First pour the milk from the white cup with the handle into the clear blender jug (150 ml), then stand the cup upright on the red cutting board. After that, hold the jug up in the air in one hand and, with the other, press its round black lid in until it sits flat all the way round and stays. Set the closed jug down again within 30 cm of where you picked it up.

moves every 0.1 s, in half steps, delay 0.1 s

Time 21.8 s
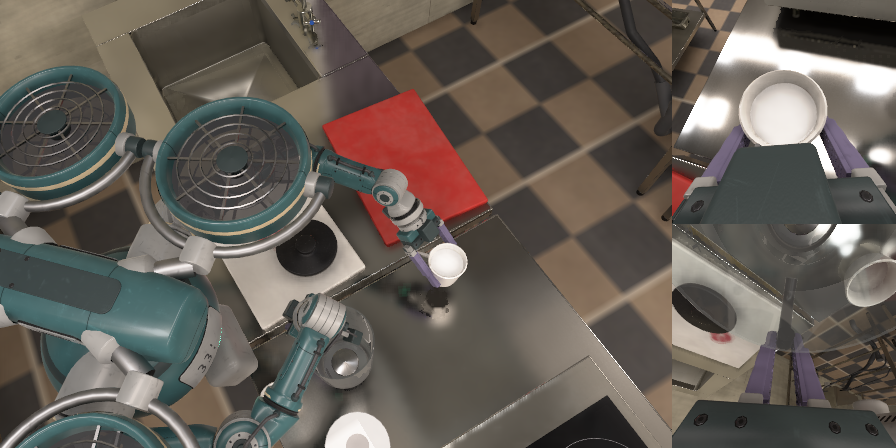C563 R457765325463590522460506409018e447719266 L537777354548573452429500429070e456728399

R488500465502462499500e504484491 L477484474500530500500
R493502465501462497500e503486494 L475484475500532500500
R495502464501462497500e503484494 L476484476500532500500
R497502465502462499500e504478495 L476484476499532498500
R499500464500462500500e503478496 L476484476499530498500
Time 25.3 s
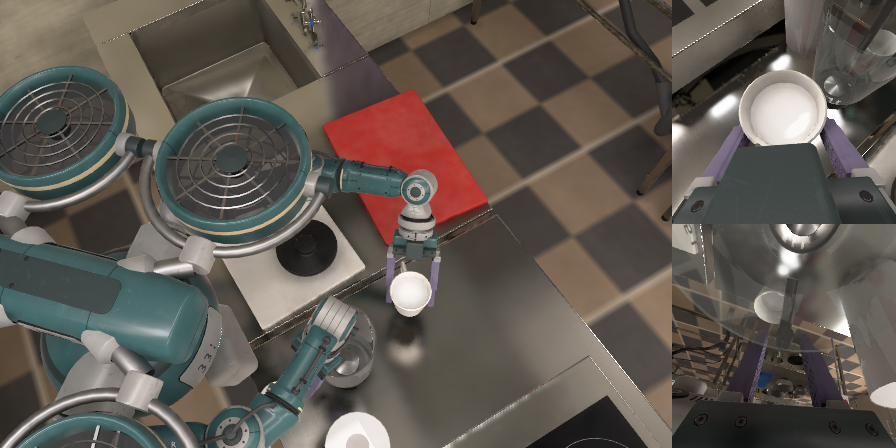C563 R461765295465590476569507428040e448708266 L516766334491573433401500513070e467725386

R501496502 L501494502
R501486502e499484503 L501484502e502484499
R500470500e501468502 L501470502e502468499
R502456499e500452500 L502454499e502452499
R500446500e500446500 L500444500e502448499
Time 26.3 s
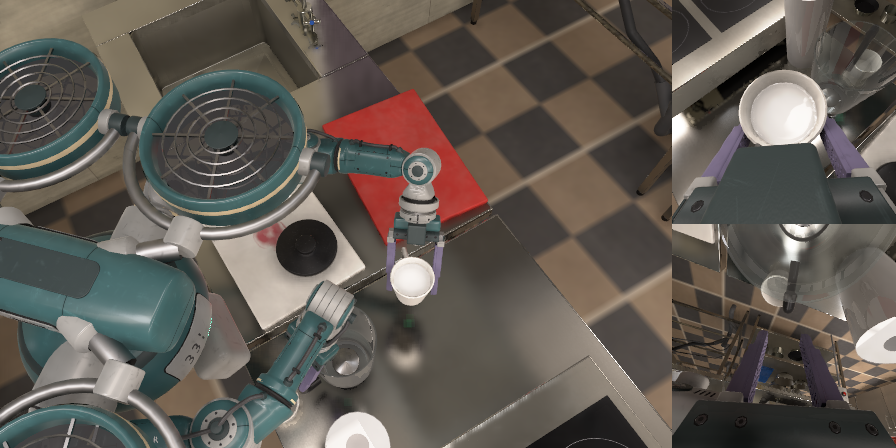C563 R461747295465590476569507428040e448692266 L516747334491573433401500513070e467709386

R500468500e501460502 L501466502e501458497
R500486500 L501484502e502478499
hold
R500500500
hold
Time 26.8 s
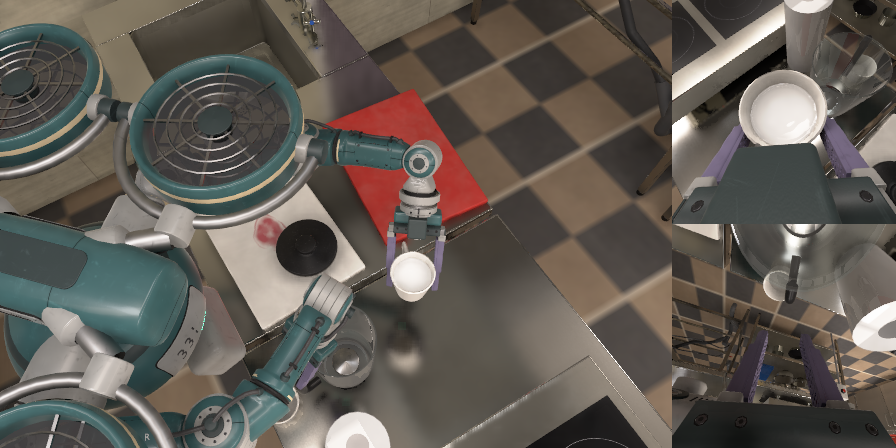C563 R461742295465590476569507428040e448685266 L516742334491573433401500513070e467701386

hold
hold
hold
hold
hold
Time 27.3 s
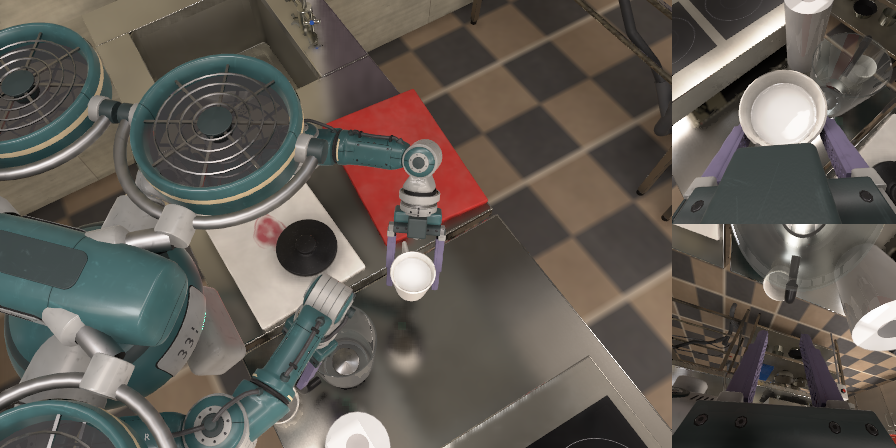C563 R461741295465590476569507428040e448685266 L516742334491573433401500513070e467701386

R503512501505502493497 L497498495498504501500
R504524503514502484500 L493498490498506501500
R504534503521502475500 L488496486500508500500
R505538504523502472500 L484498483500508500500
R506540503524502469500 L482498478500512500500
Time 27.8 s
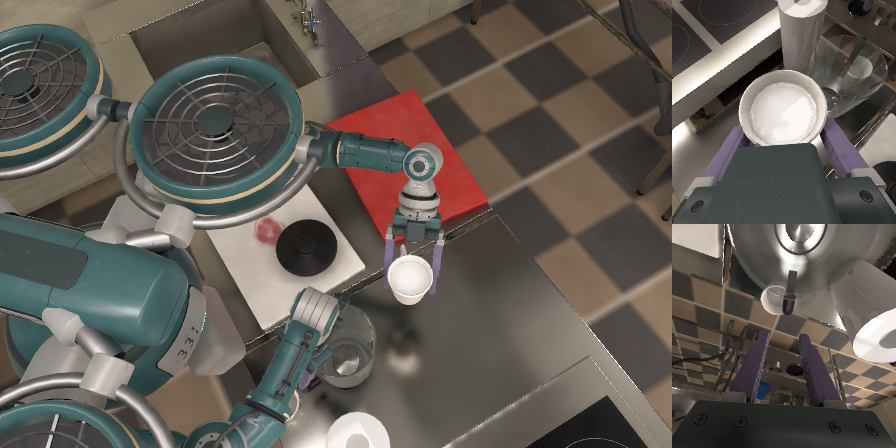C563 R462747296479597487569506428037e448687255 L514742332488573433402500518070e467702385

R506542503526504468500 L479498473500514500500
R505540504526504468500 L478496471500516500500
R505540504527502470500 L475498470500516500500
R505538504525502471500 L474498468498516501500
R506540503524502469500 L471500468498516501500
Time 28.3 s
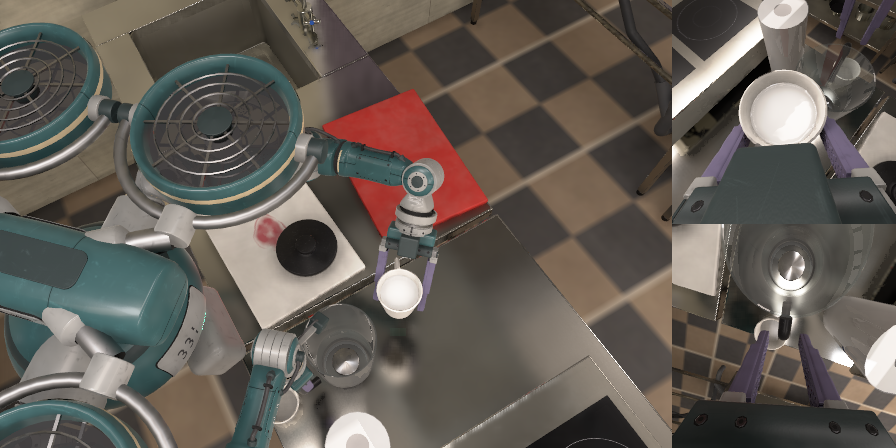C563 R463758297506599510568503427037e443693238 L508742324479573435405500531070e468703382

R505538504524502469500 L472498469500516500500
R505536504526502468500 L475498470500516500500
R506536503526502468500 L476498468500516500500
R507538505524502469500 L475498470498516501500
R509540509521502475500 L476498472499516498500
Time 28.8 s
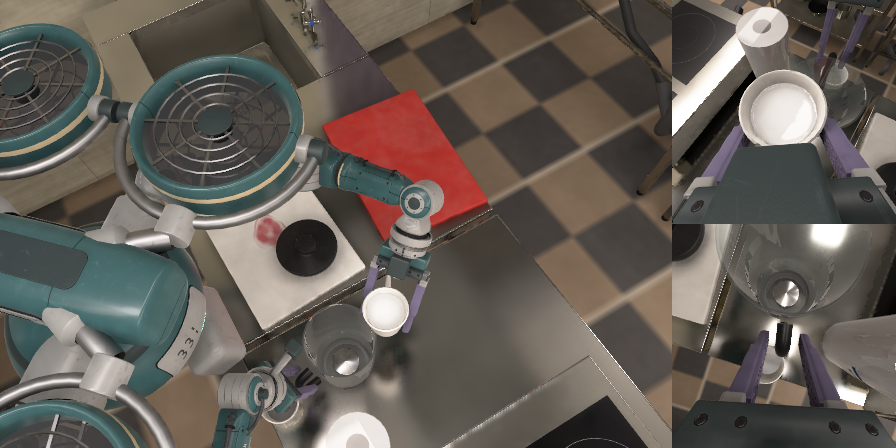C563 R464766298530591528568501426037e436701228 L502742317471573438410500543070e470704379

R513542511515502481500 L477498474500514500500
R517538511508502489500 L481498476500512500500
R516532512503500494500 L485498481498510501500
R513526511 L488498486498508501500
R509520509 L493498490500506500500
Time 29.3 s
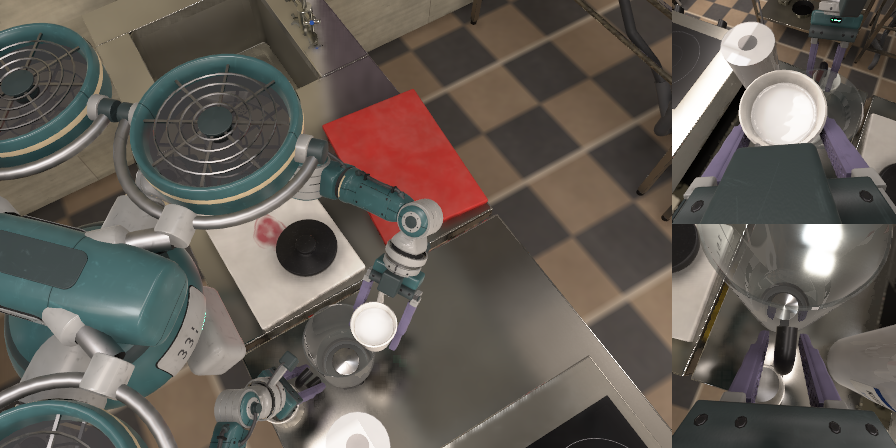C563 R468776301541584536567500426037e430712227 L496742311464573442415500553070e471705374

R506512506
L499496498
hold
L500498500
hold
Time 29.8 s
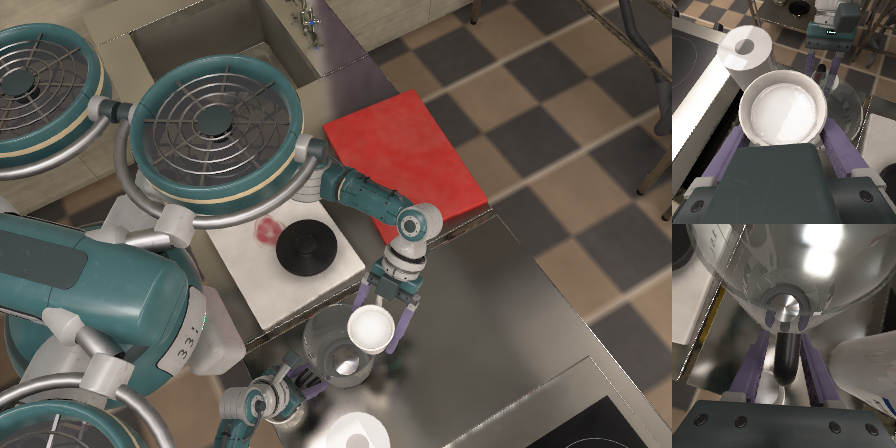C563 R468778302541584536567500426037e430713228 L496742310463573443416500554070e471705374

R502500499
hold
hold
hold
hold
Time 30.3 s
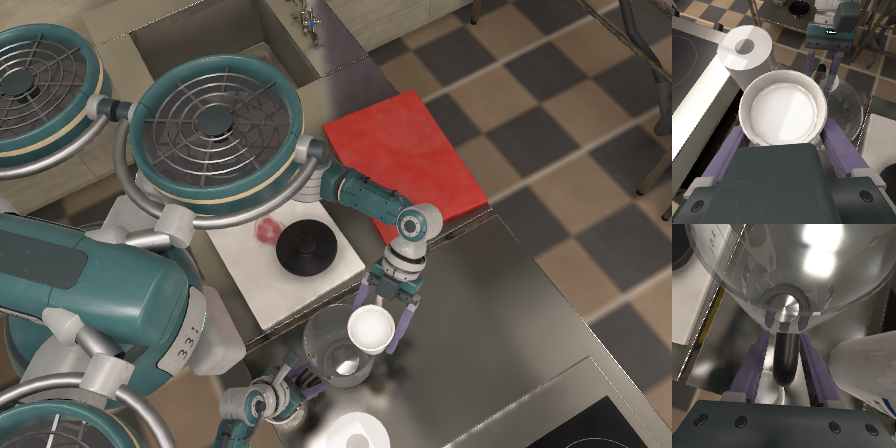C563 R468778302541584536567500426037e430713228 L496742310463573442416500554070e471705374

Le503488505
Le504476512
Le507472510
Le506470511
Le506466511
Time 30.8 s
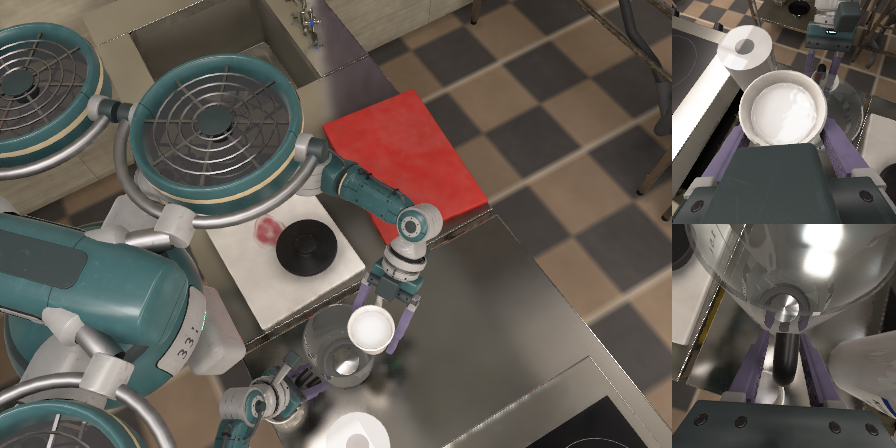C563 R468778302541584536567500426037e430713228 L496742310463573443416500554070e472700375

Le506464508
Le506468503
Le505466504
Le505464502
Le504466500
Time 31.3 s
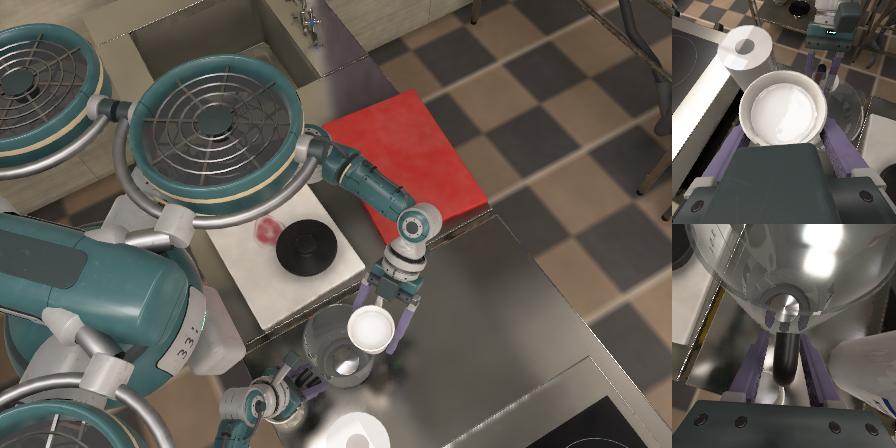C563 R468778302541584536567500426037e430713228 L496743310463573442416500554070e473692377

Le506468494
L500498500e505468493
R500500500500500500463 Le505468493
R500500500 L496496500499502494500
L489494501499506485500
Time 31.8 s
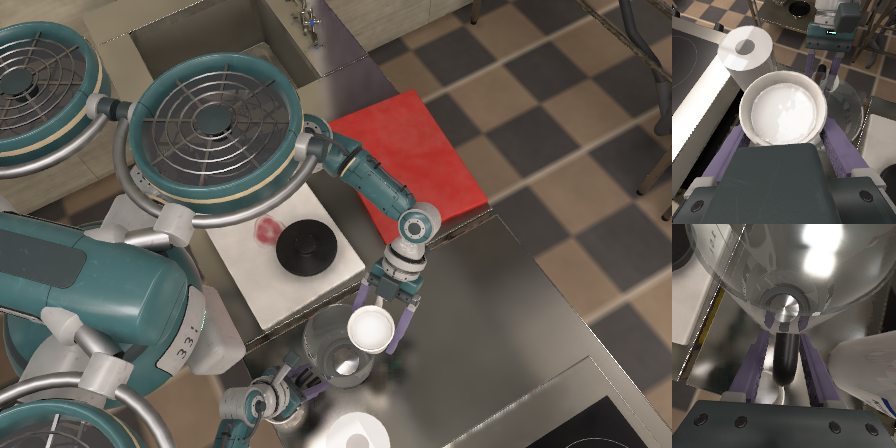C563 R468778302541584536567500426036e430712229 L496742310463573442416500554070e474685376

L482492500497508477500
L479492500496510471500
L479492500494512467500
L483490498495514464500
L489492497493512465500
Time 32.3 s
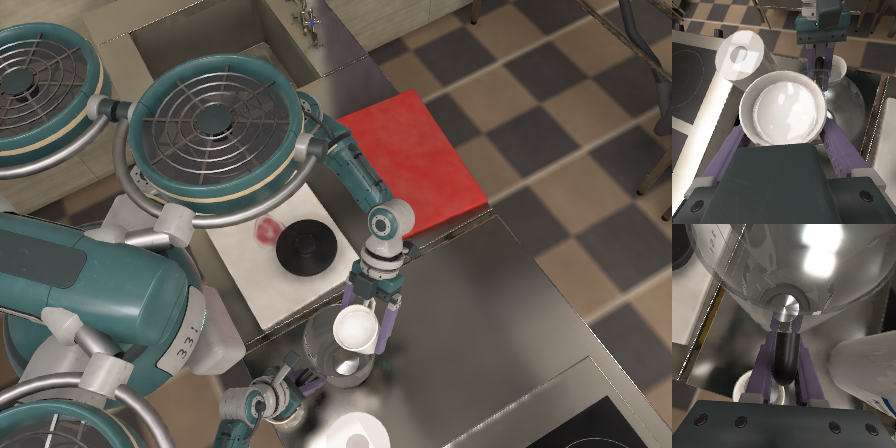C563 R468778302541584536567500426018e430712228 L491741309479579442425524561070e470680386

L496494497493512465500
L503494496491512466500
L503494496491514466500
L502496495488512465500
L502498495488512465500
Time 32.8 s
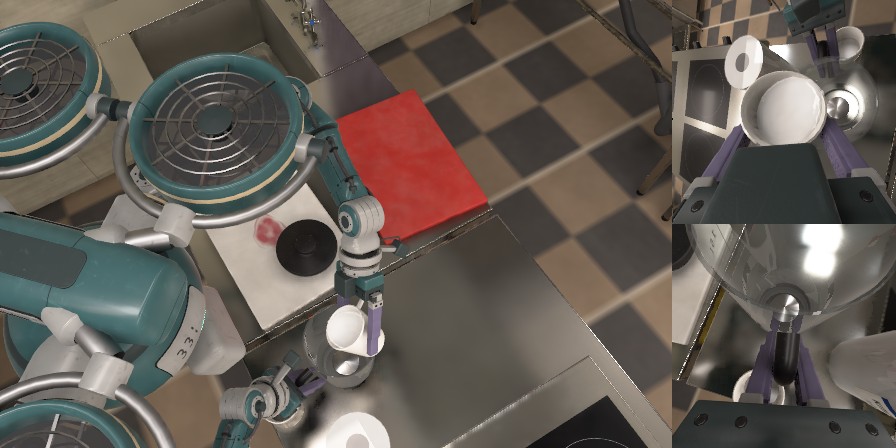C563 R468778302541584536567500426018e430712228 L490740308494579439441547566070e466680391

L503500494488512465500
L503498494488512465500
L503498494487512466500
L503498494488512468500
L505498493485512467500
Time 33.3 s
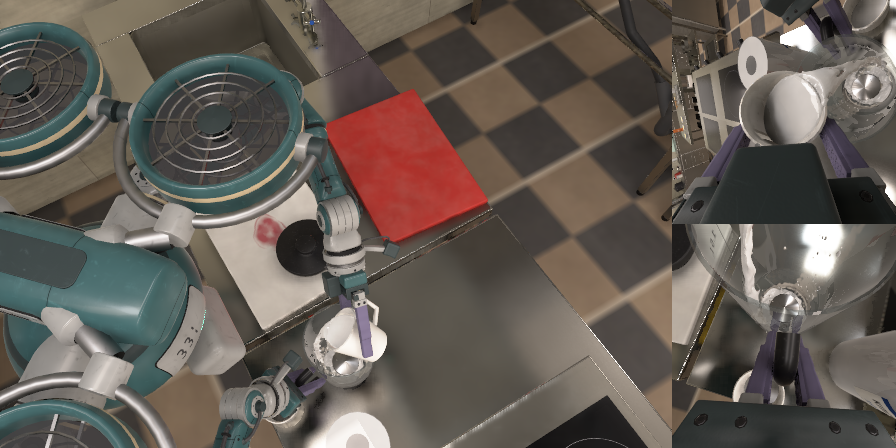C563 R468778302541584536567500426018e430712228 L491740307512570429468570564070e462683397

L505496493485512467500
L505496493485512467500
L503496494483512468500
L502494492483512468500
L502494492483512468500e495510507
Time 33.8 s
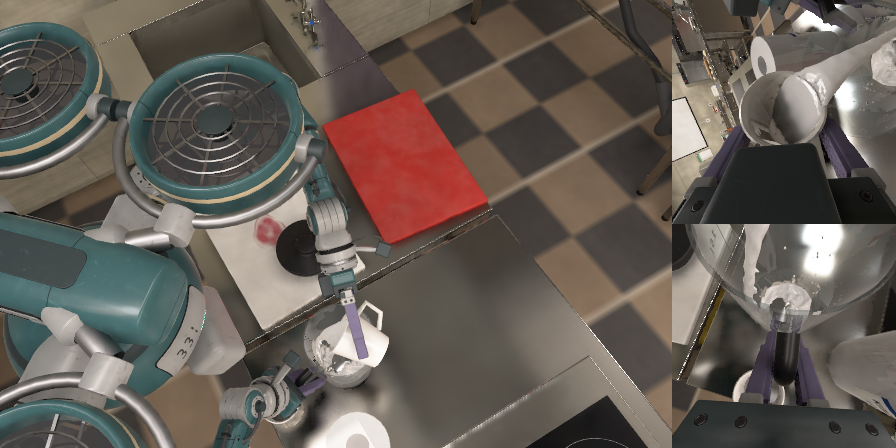C563 R468778302541584536567500426018e430712228 L492740305521556420493583556070e459686400

Re502500499 L502494492481512469500e504492498
L502492495481510469500
L500490496480512470500
L496492497480512470500
L492492498478514471500e499524498
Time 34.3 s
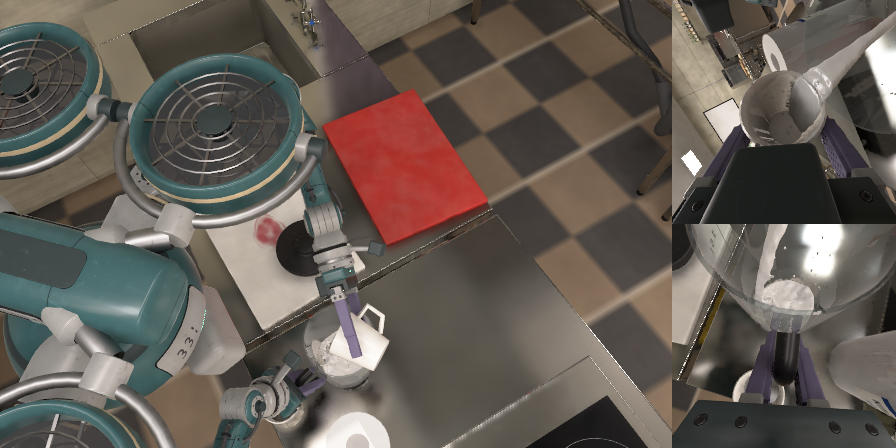C563 R468778302541584536567500426018e430712228 L492738303525533409525589539070e459686400

L492492498479512473500e495532503
L492492498482510475500e496530500
L493492499484508479500e497522499
L496494500490504485500e499514498
hold
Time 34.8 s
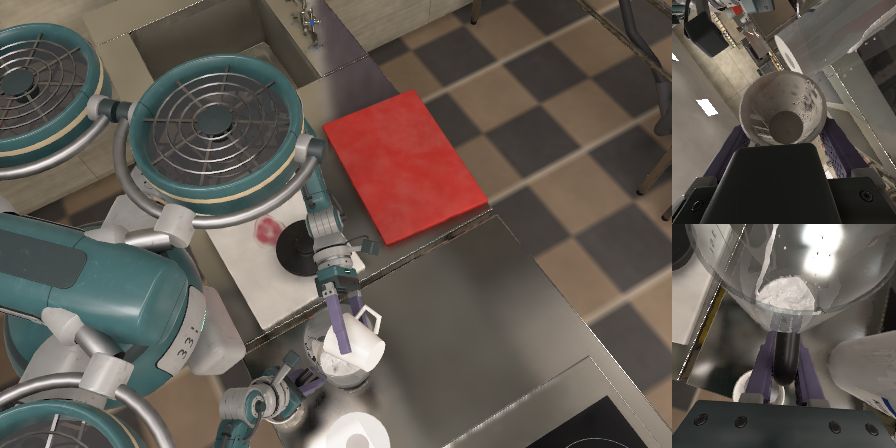C563 R468778302541584536567500426018e430712228 L490736303522515404545586523070e458692400

hold
hold
hold
hold
hold
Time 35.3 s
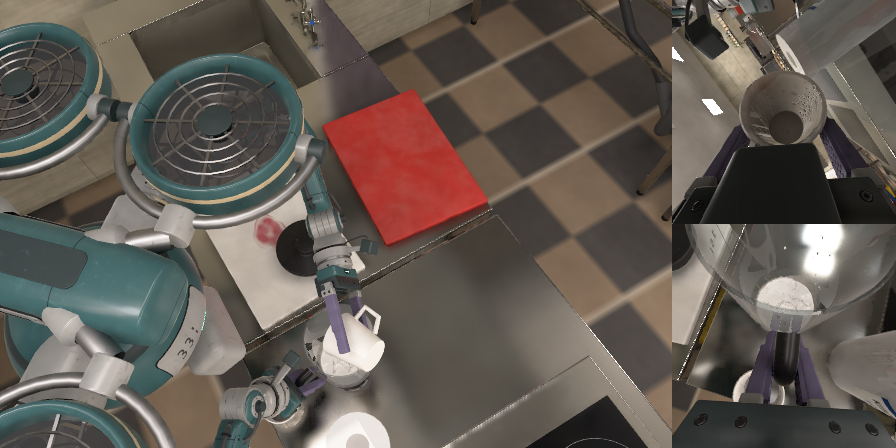C563 R468778302541584536567500426018e430712228 L490736303522514404545586523070e458693400

hold
hold
hold
hold
hold
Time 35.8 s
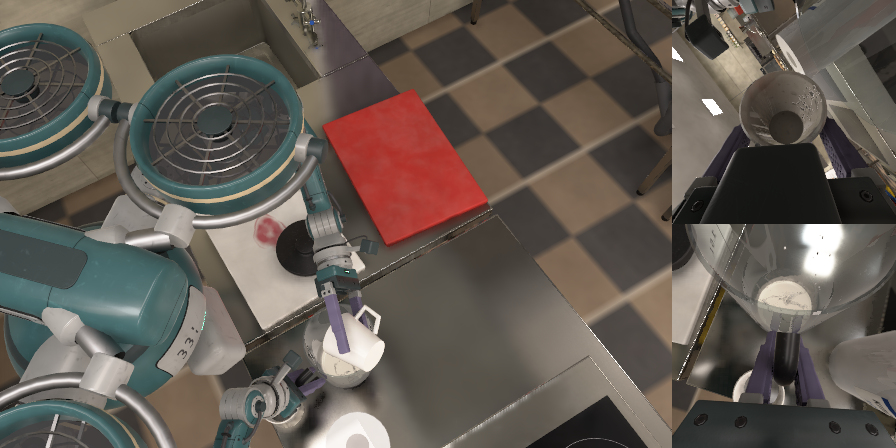C563 R468778302541584536567500426018e430712228 L490736303522515404545586523070e458693400

hold
hold
L503502501506498508500
L507504501512494518500
L510506502519490526500
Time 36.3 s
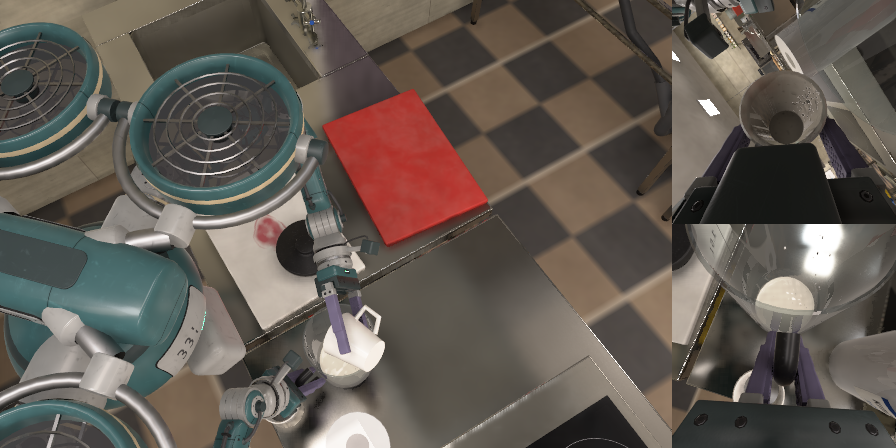C563 R468778302541584536567500426018e430712228 L490736303523518404542587526070e458692400

L508506502520488528500
L507506505522488529500
L506506503521488532500
L505506504521488532500
L501506506520488533500
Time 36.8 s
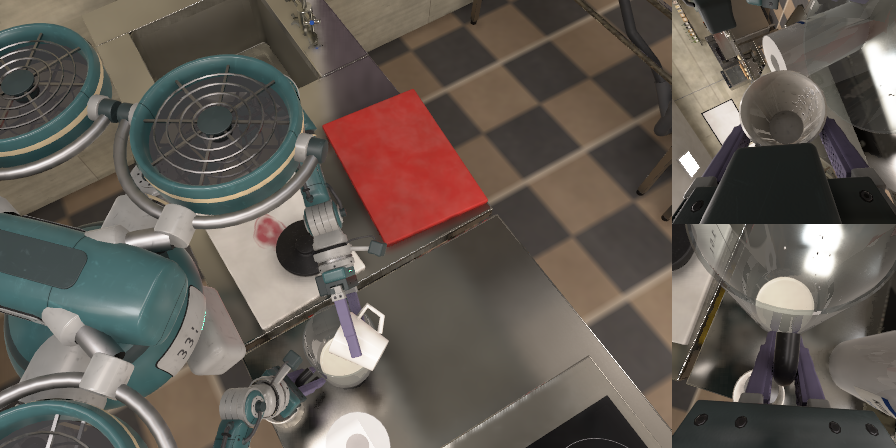C563 R468778302541584536567500426018e430712228 L492738303524541412515588545070e458687401

L500506509520486533500e510468488
L500504509519486531500e505482493
L495502507518488534500e503498496
L497498506517488532500e504498495
L496496509516488534500
